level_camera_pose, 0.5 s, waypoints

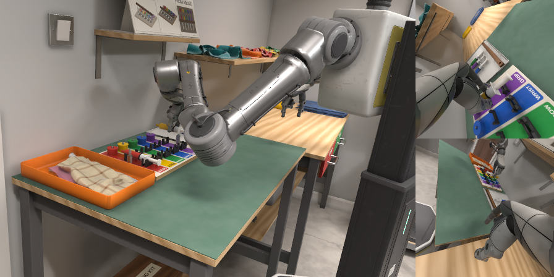R 401 304 1482, 0 100 0, -92 0 -40, 47, tips 12 8 134, 16 94 136, 7 47 81, -11 43 71. L -86 340 1195, -18 98 11, -45 1 -89, 8, tips 16 -33 134, 17 -67 135, 7 -49 69, -11 -47 61. Base. Camera 434, 3 29 96, 99 -11 0
R600576620500600500408500460047t500500500i500500500m500500500r500500500 L479585549482598511455501411008t500500500i500500500m500500500r500500500 B500500500

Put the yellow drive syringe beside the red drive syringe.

R600576620500600500408500460046r500500499 L469587530482598510451500413000t501493498i501507498m499501501r500500501 B500499500
